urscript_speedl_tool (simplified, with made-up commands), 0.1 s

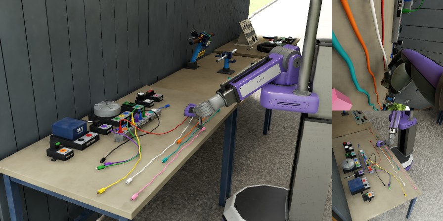R 166 778 1882, 31 58 75, -90 -7 43, 0, tips 18 35 104, 19 59 104, 7 33 75, -8 29 68, -17 31 60. Base. Camera 805, 0 37 93, 100 -1 0

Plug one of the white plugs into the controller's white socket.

speedl(in_tool([-0.045, 0.025, -0.029, 0.18, 0.13, -0.09]), a=5)
rq_move(255)
set_thumb([0.000, 0.000, 0.000])
set_index([0.000, 0.000, 0.000])
set_middle([0.000, -0.001, -0.010])
set_ring([0.000, 0.000, 0.000])
set_little([0.000, 0.000, -0.009])
set_base([0.000, 0.000, 0.00])
